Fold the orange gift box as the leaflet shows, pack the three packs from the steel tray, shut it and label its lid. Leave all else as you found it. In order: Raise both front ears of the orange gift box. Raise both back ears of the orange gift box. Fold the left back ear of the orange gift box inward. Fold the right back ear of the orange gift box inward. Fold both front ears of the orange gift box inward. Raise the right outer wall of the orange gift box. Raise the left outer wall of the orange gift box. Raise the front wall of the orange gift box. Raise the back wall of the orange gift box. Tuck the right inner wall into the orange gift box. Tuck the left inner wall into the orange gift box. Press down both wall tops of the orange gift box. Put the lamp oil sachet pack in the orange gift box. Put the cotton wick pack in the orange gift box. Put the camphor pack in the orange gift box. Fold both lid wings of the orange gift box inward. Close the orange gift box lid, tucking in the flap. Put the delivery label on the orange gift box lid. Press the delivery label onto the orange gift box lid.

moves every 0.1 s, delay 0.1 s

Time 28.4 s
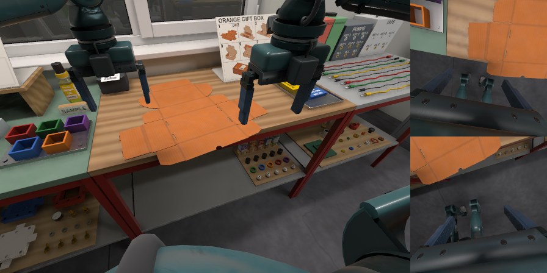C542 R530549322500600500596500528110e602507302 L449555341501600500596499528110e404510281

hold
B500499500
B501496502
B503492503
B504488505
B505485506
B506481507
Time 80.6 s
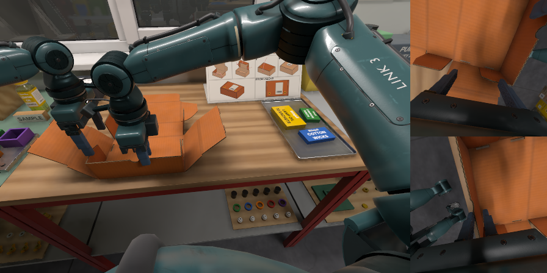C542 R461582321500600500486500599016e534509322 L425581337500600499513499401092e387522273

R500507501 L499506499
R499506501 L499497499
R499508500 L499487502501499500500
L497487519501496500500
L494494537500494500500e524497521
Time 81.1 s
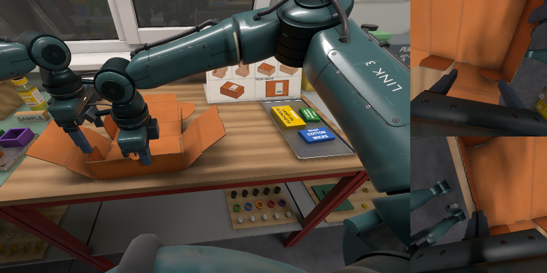C542 R461584322500600501487499599002e534511323 L424577339500600500515500401092e387522273

L493500545500493500500
L494501545501493500500
L496508542500493500500
L498513537500495500500
L499511522501497500500
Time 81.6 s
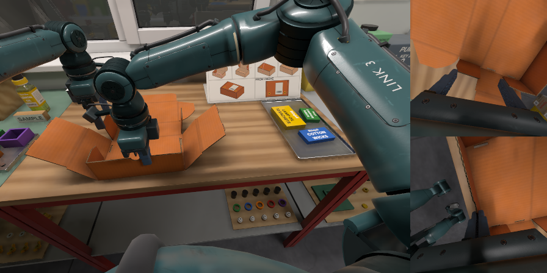C542 R461584322500600501487499599002e534511323 L421579361500600499527499404092e405524287

hold
L499501502
hold
hold
hold
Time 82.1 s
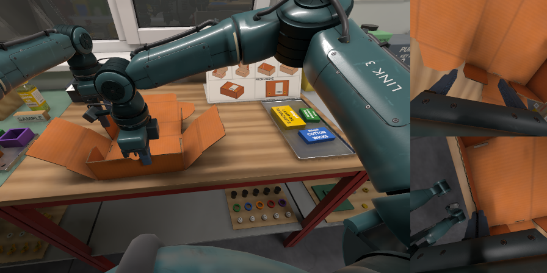C542 R461584322500600501487499599002e534511323 L421580365500600500529500404092e412527291

hold
hold
L499501501
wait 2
R499511500 L499515502
R499513501 L499527503499501500500
L498532504
L498529503
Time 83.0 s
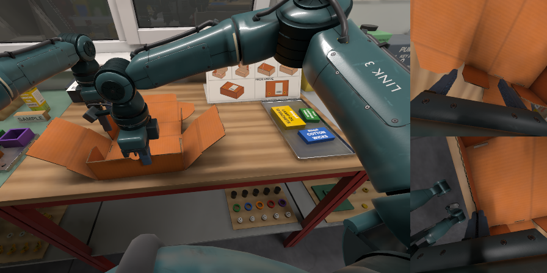C542 R461584322500600501487499599002e534511323 L421586366500600500528500404092e413530291

L499519497
L500506491e481495491
L500494489500501500500
L500486490500502500500
L501483486499503500500
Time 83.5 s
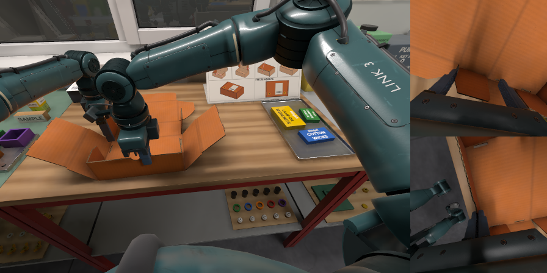C542 R461584322500600501487499599002e534511323 L421593363500600501527501404093e408532289

L501482483499504500500
L501484480499505499500
L502487478498505499500
L501490478498504500500
L502493477499505500504e482490484
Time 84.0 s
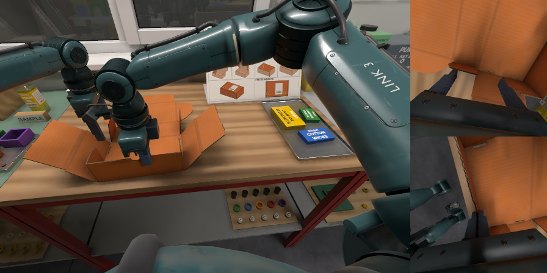C542 R461584322500600501485499599002e534511323 L422584354500600501520501402092e397526283

L502497474500505500500e480492482
L501499474499504499488e481495482
L501502481499502499500
L501505488499501500473
L501506492
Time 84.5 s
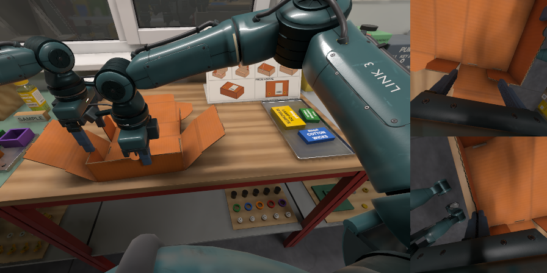C542 R461584322500600501485499599002e534511323 L423581340500600501513501401087e388523274

L501506494
L500508497
L500511498
L500512499
hold
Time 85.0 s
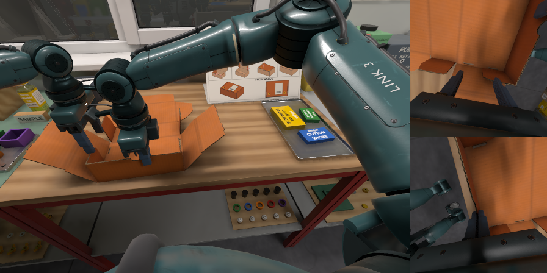C542 R461584322500600501485499599002e533511323 L423582338500600501513501401068e386523273

hold
L500497498
L499485501500499500510
L496484520
L492493540500498499513e525497522
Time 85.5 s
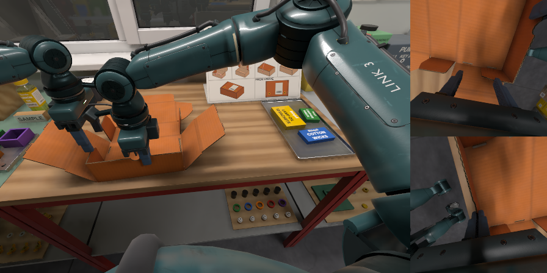C542 R461584322500600501485499599002e534511323 L423579337500600500513500401073e386522273

L491500548
L491501547500498500505
L492509541
L494515534501499500500
L496513522501499500500
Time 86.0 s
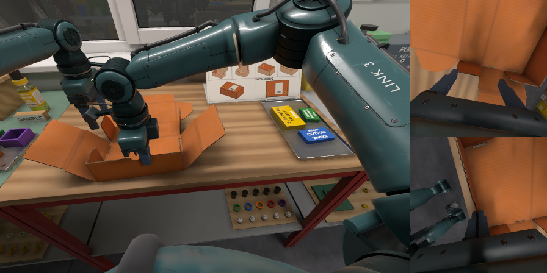C542 R461584322500600501485499599002e534511323 L419577360500600499516499401091e405524287

L497507511
L498503505
hold
hold
hold
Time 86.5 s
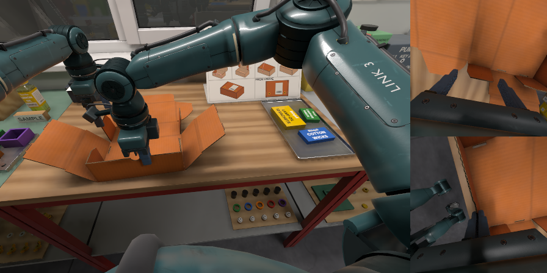C542 R461584322500600501485499599002e534511323 L418581366500600500517500401091e413528291

hold
hold
hold
L499502502
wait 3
R500514501 L499514499500501500500
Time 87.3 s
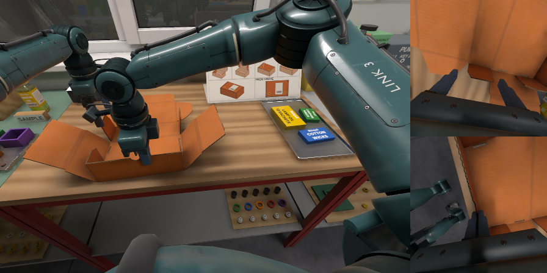C542 R461584322500600501485499599002e534511323 L418581366500600500517500401091e413528291

R500515501 L498527497500502500500
L498528496
L500522497
L500513497
L500505496
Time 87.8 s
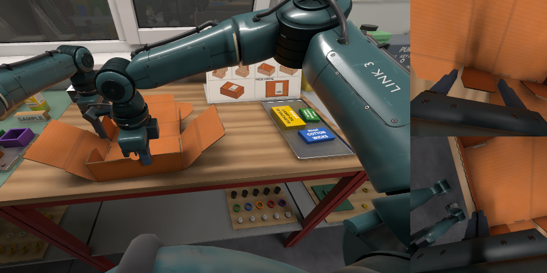C542 R461584322500600501485499599002e534511323 L418591364500600500515500401091e409532290

L500497495e492492496
L501492494
L500489492
L501488489
L502487485
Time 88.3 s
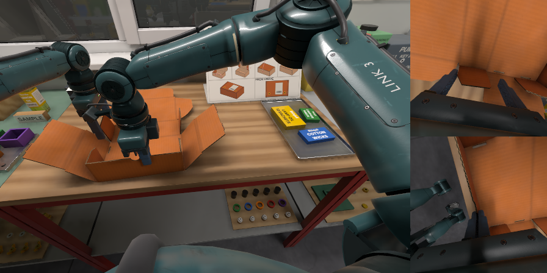C542 R461584322500600501485499599002e534511323 L419587360500600501515501401092e403529287

L503488481
L504491477
L505493474
L504498473
L504502473
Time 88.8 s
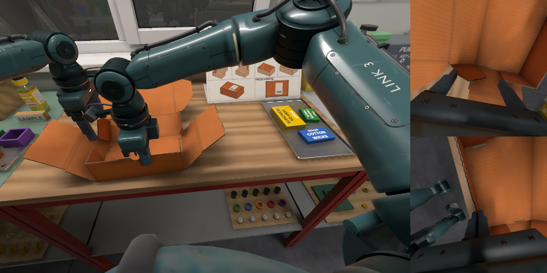C542 R461584322500600501485499599002e534511323 L421579350500600503515503401092e394524280

L504507475e487498488
L503510479496500500490e491498491
L502512483
L501514488496500500481
L501513492
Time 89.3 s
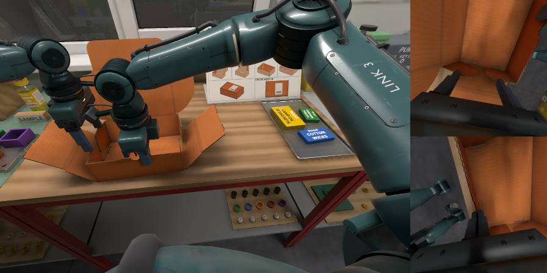C542 R461584322499600501485499599002e533511323 L423580339499600503515503401077e386522273

L501512493
L500513496
L499514499
L499514500
hold
hold
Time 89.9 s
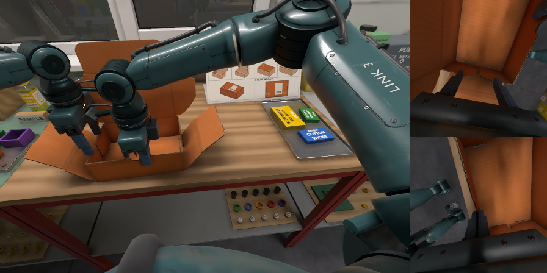C542 R461584322499600501485499599002e533511323 L423581336499600502515502401068e385523272

R500511502499501499520
R500506502
R498496502e500495498
R499486501e502490497
R499477501e504487496
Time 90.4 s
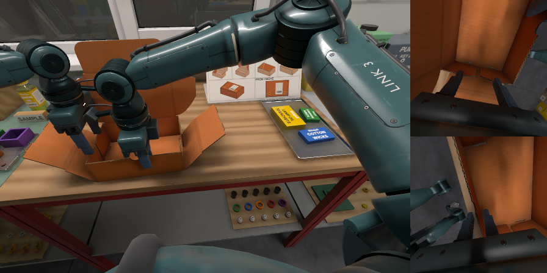C542 R461584322500600500486500599022e533511323 L423581336499600501515501401068e385522271

R502470500499502501500e509485496
R519477491495508503500e529489501
R538490482491514506500e552494504
R547496483488519509500e567500503
R548499487486522510505e572508499
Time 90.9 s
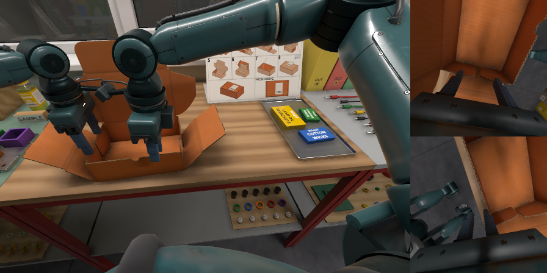C542 R472573317493599493501507600022e546505322 L423581336499600501515501401068e385522271

R545500495484525510500e574515494
R542501501483526511500e573522488
R540502506483527512500e571525480
R540503508483527512504
R540505511483527511500
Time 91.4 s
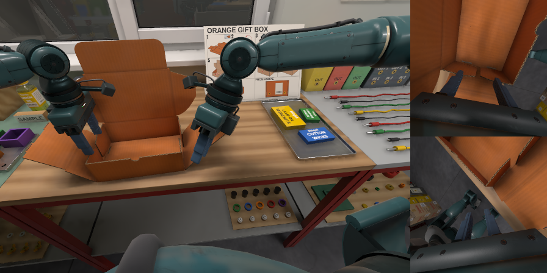C542 R496573315463589475541540582031e586514317 L423581336499600501515501401068e385522271

R541507515483527511500
R540507517483527511500
R539508519484526511504
R534510524484526511500
R524513531485525511500
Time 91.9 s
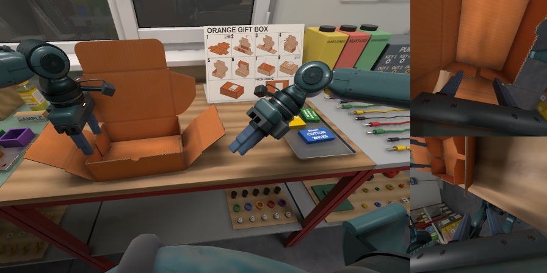C542 R518575324431569477560571537035e615531295 L423581336499600501515501401068e385522271

R502516538490517507500
R483518544494510504500e480494530
R472518545496506502500e471493540
R473517543498505501500e471501536
R482511526499503501500e482506521
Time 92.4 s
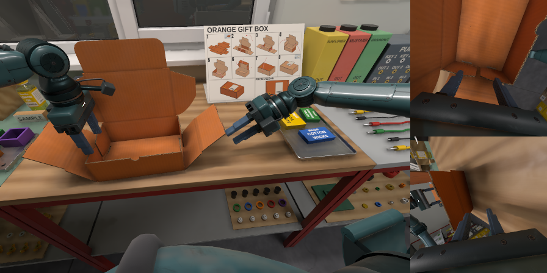C542 R514583346420558486557582510035e611532300 L423581336499600501515501401068e385522271

hold
R498501502
hold
R496501501500500499507
R485500499
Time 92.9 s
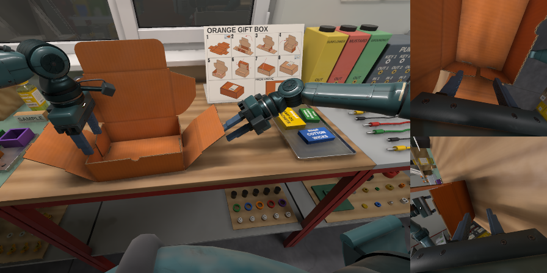C542 R511585350419557488556582509036e607534305 L423581336499600501515501401068e385522271

R473498497500500500516
R469493496
R470488497500500500519
R471486497
R471486497500500500507
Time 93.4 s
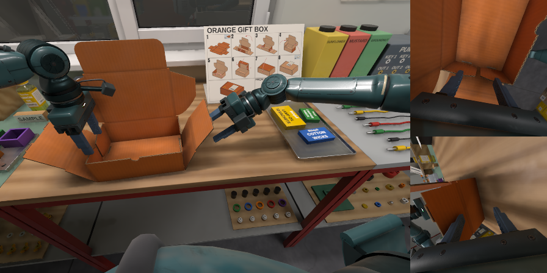C542 R497581348419557488557582509069e601533310 L423581336499600501515501401068e385522271

R472488497
R473492497
R474498497
R474504498
R477511498500500498500
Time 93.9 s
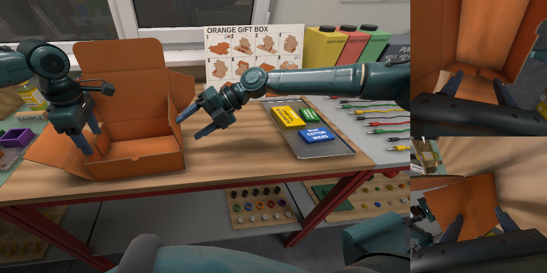C542 R483577345419558487557582509072e592529317 L423581336499600501515501401068e385522271

R480516498500500495495
R485515499501500490500
R491513500502500485494
R496511501503500482500
R499512501503500481493
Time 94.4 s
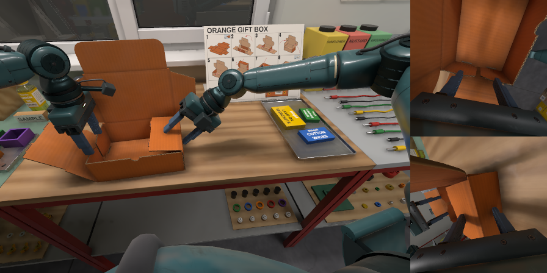C542 R475583344430570489570571511061e581524322 L423581336499600501515501401068e385522271

R500512501503500481500
R500514502503500481492
R501516502503500481500
R501518502503500481490
R503518502503500480491e467494502
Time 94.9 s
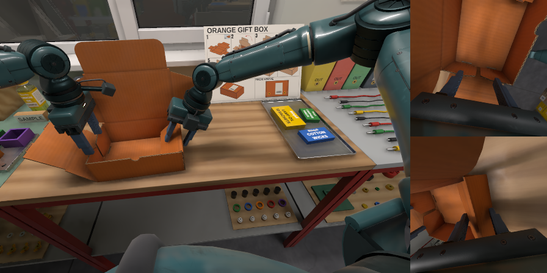C542 R475589344459591494590542514043e565511324 L423581336500600501515501401068e385522272

R502516501503500481492e470501503
R503511502502500481500e470500501
R504506502502501482486e469495498
R504502502503500485500e477497498
R505501502502500488490e487503500
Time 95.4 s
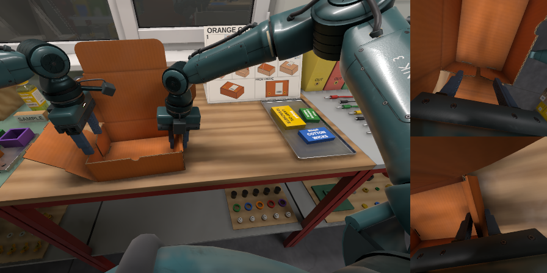C542 R477593345493600500599507516026e546508324 L424581336500600501515501401068e385522272

R506500502500500493490e495504501
R506499502500500496490e501500500
R505499502500500498490
R503498501499500498491
R502497501499500498493
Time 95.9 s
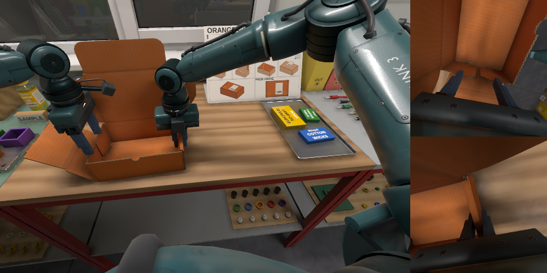C542 R479592345499600500599501516013e546509324 L423581336500600501515501401068e385522271

R500497501500500499495
R500499501500500500495
R500499501
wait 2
R499505501500500501507
R499510501
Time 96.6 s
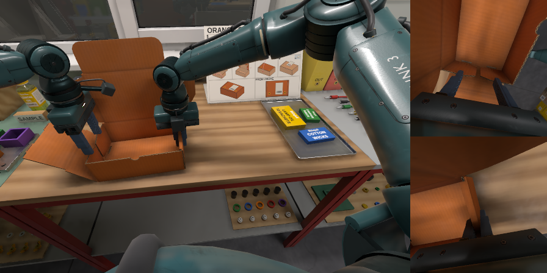C542 R479591345501600500599499516009e545508324 L423581336499600501515501401068e385522271

R499514501
R499516501500500500507
R499516500
R499512500
hold
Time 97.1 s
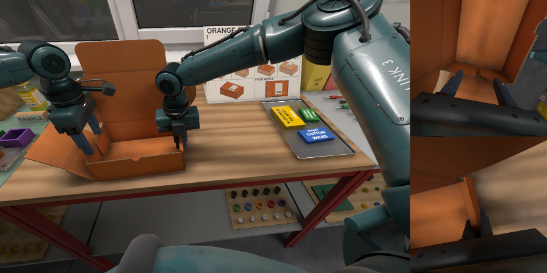C542 R479595345500600501599500515009e545511325 L423581336500600501515501401068e385522272

hold
L500492499498500500494
L500471498498500499487
L497456498498496497500e501480494
L491457496496491495500
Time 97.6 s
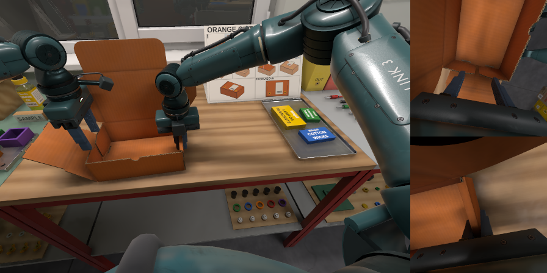C542 R479595345500600501599500515009e545510324 L424575335500600499515499401055e386520271

R500506499499500500500 L480472494493485491500
L471488493491481488493
L467498492491479487500
L467500492490478487500
L467501492490478487500
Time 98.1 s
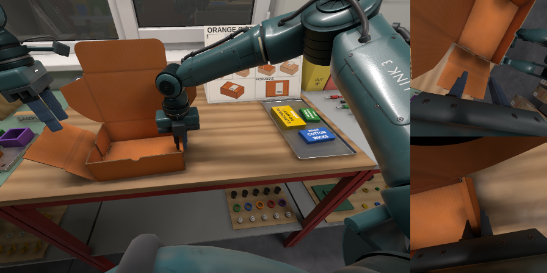C542 R479595345500600501599500515009e545510324 L412562332519598490542482411048e382518266

L468501492491478487495e490508490
L467501492491478487500e492506492
L468502493490478487500
L470505494490478487500
L474509496490478487494
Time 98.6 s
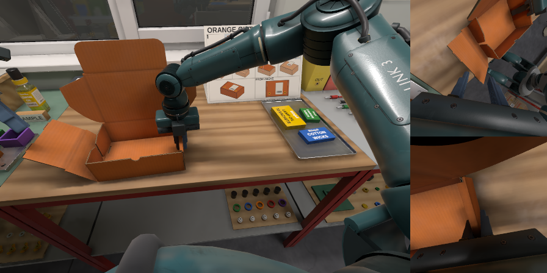C542 R479595345500600501599500515009e545510324 L394562328548587487566454440043e377523261

L482518499490478487500
L490526503491478487500
L496534508491478487500
L501539511490478487495
L504541511490478487500e499524497
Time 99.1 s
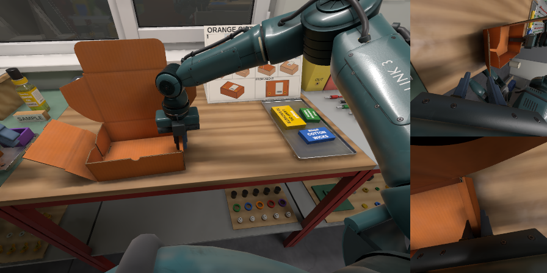C542 R479595345500600501599500515009e545510324 L385573328572570498568429481037e375534260

L504539510491480488500e500524495
L502524507495487493500
L501509503
hold
hold
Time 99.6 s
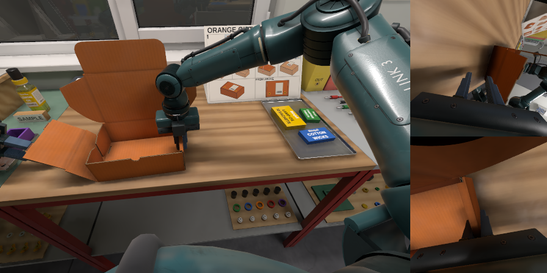C542 R479595345500600501599500515009e545511324 L387588332581557512557418509032e375544259

hold
hold
L500500500
hold
L500500500
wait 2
L522498504500500500510e495503490
L542494507500499500525
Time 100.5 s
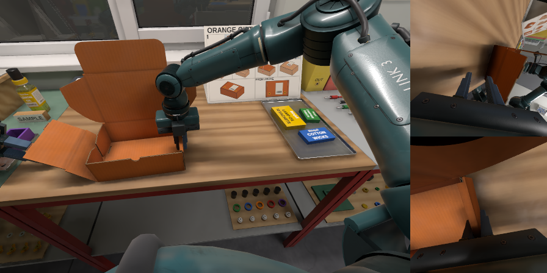C542 R479595345500600501599500515009e545511324 L387588331581558512557418508032e374544259

L542489507
L535486506500499500527
L531486505
L529486505500500499511
L527487505
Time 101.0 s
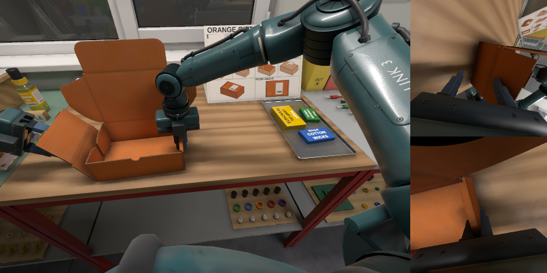C542 R479595345500600501599500515009e545510324 L407582334581558513557418509070e371543253

L525491505
L525498505e502496505
L525504505500500500500
L523511505499500502500
L520515504499501505495
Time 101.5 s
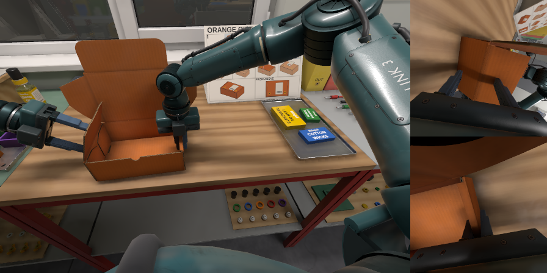C542 R479595345499600501599501515009e546511324 L422579337581557513557418509072e372541255

L515515503498501510500
L508513501497500516490
L503512500497500519500
L501512500497500518493
L500512501497500518500e507483511
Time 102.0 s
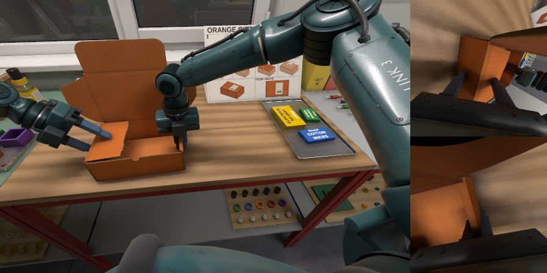C542 R479595345500600501599500515009e545511324 L428585337567574510573432511061e374538259

L500513501497500519492
L498516501497500519500
L498519501496500518490
L497518500496500519492
L498517500497500519492
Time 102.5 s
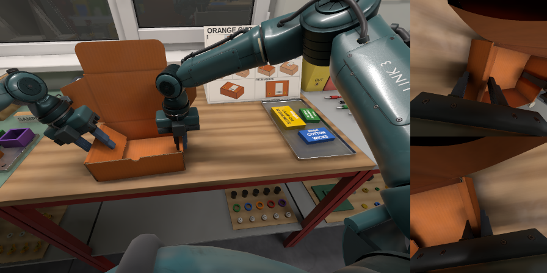C542 R479595345500600501599500515009e545511325 L427591338537593506591462514038e379530266

L496512500497500518500
L495506500497500517485e516485515
L495500500497500515500e514487512
L495498500498500512477e510491508
R500506500 L493497500
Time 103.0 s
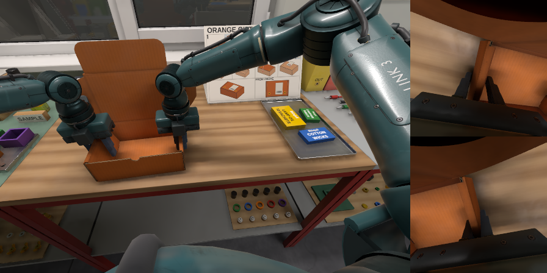C542 R479595345500600501599500515009e545511324 L426596337506600501599494515030e387524273

L493497499499500502490
L496498499499500501490
L497496500500500502491
L497495500500500501491
L500496501500500500494
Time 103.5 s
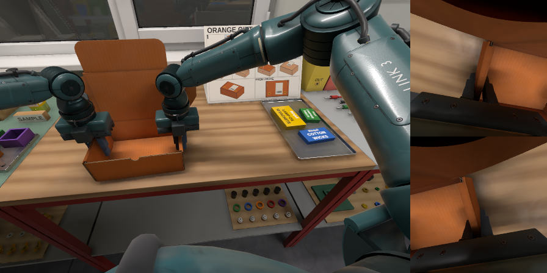C542 R479595345499600500599501515009e546511324 L424594337500600500599500515010e387522273

R501506499 L500497501500500500495
L501497501500500499495
L501498501
hold
L501500501500500499507
L501504501
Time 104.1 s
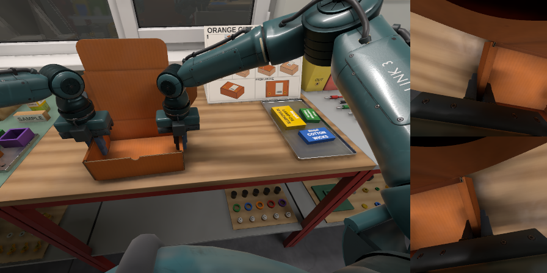C542 R479595345498600500599502515009e546511324 L424593337499600500599501515009e388522273

L500509500
L500513500
L501514500500500500500
L501514500500500500507
L501513500499500500500
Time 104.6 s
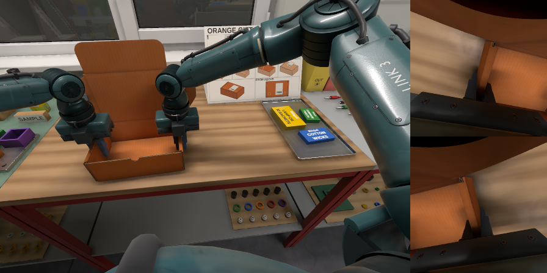C542 R479595345500600501599500515009e545511325 L423595337500600500599500515010e387523274

hold
L501509499
hold
R501506499499500500511 L501508499499500500511
R500503500 L500505500
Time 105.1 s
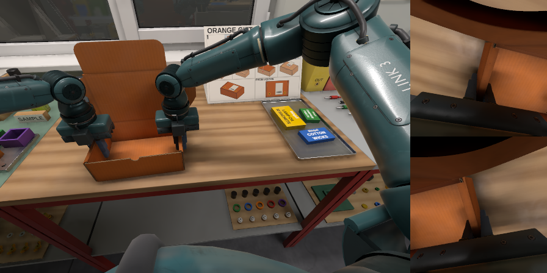C542 R479595345500600501599500515009e545511325 L423596337500600501599500515009e387524274

R500498500 L499493501
R500480501e501489496 L499476500e501486497
R499461501e504480492 L500462500
R500454500e506479492 L500457499
R501460500e506483493 L499461499
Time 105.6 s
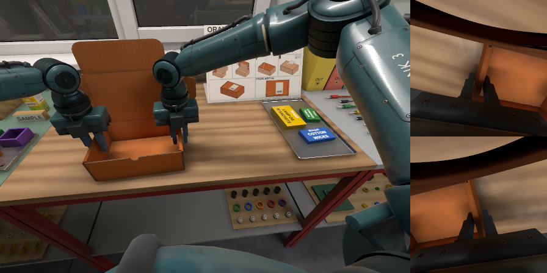C542 R479586345500600500599500515020e546506322 L423588337500600500599500515020e388519272

R505478501 L495478499
R507496501 L493497499
R505509501 L495509500
R501514500 L498514500
R500514500 L499514500
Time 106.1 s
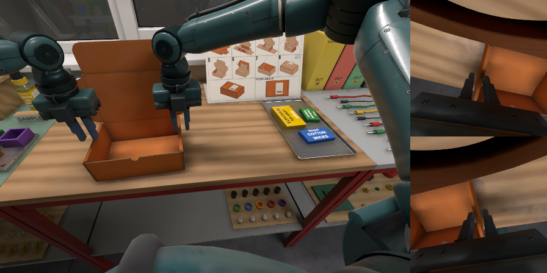C542 R481577345500600500599500515020e549502321 L421579337500600500599500515020e387516271

R501514500500500499500 L499515500
R501515500 L499515500
hold
hold
R501496500 L499497499
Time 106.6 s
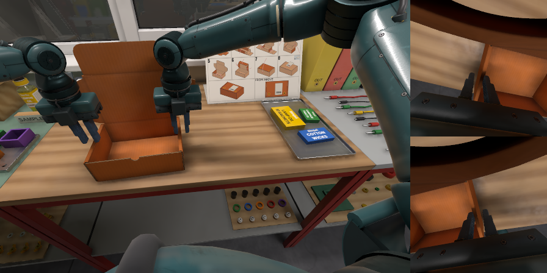C542 R480579346499600501599501515020e549504322 L421580338501600501599499515020e386517271

R505481500499500498505 L498481499498502501500
R522478501e521486493 L498470499500512500500
R543486501500500500506e538488492 L498470497501522500506
R553494504e547495492 L496476497501526500500
R552497505500500500508e547500491 L496477497500527499500
